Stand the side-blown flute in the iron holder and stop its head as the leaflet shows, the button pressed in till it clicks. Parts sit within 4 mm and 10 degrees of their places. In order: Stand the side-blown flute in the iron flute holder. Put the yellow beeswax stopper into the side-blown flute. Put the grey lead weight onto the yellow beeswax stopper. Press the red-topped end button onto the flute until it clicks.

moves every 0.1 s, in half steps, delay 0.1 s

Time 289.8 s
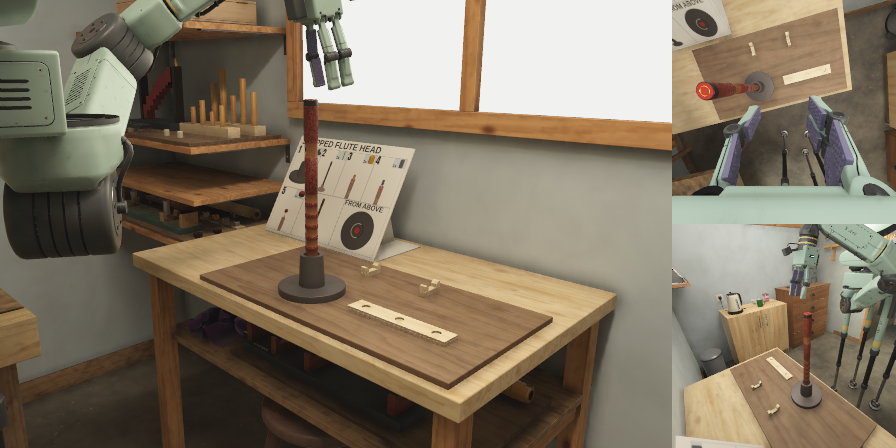C514 R496500503518598511552500414060e410491491

hold
hold
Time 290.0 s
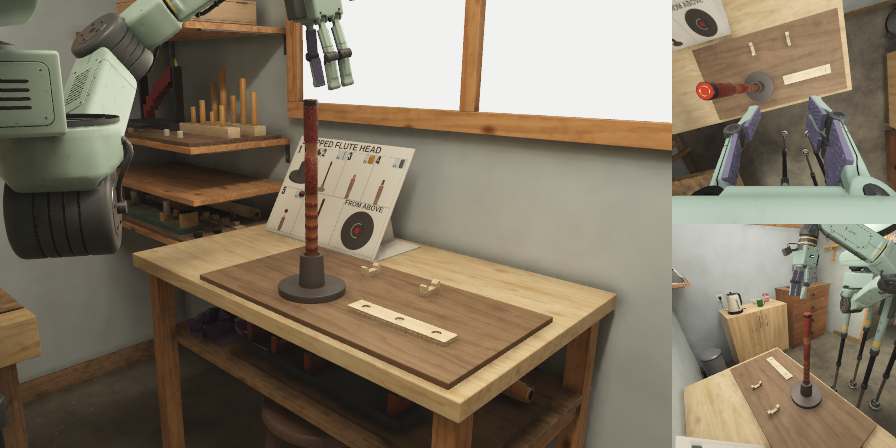C514 R496500503518598511552500414060e410491491

done
